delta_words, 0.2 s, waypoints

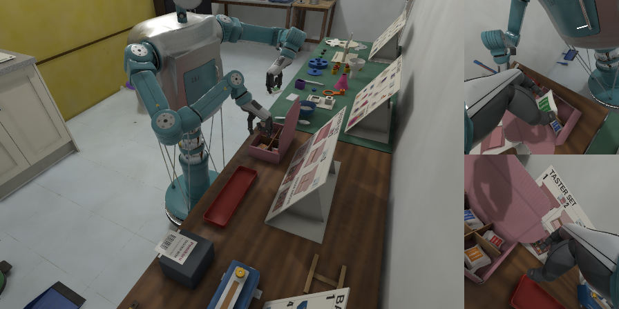R 93 605 830, 1 99 -10, 90 -6 -44, 34, tips 15 13 124, 15 80 125, 6 44 74. L 171 548 1081, 2 100 -5, 72 2 69, 25, tips 15 -17 125, 15 -70 125, 7 -44 70. Base. Camera 772, -2 65 76, 100 2 0

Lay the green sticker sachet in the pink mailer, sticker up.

R right 0 open 1t500500500i500500500m500500499 L left 5 down 35 near 24 tipnear 1 ccw 13 close 15t500497499i500503500m500500500 B500500500
